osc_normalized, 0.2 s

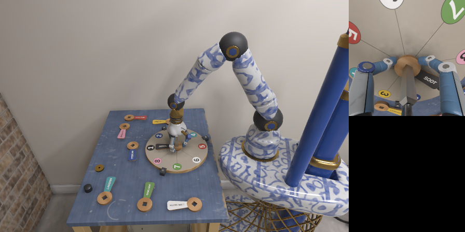R 437 41 30, 0 0 -100, 92 40 0, 52, tips 0 -32 146, 29 18 146, -30 18 146. Base. Camera 174 814 784, 27 -77 -58, -95 -32 -2

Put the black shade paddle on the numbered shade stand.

[-0.001, 0.005, -0.002, 0.000, 0.000, 0.000, 0.26, 0.000, -0.044, 0.013, 0.058, 0.038, 0.013, -0.056, 0.025, 0.013, 0.000, 0.000, 0.000]
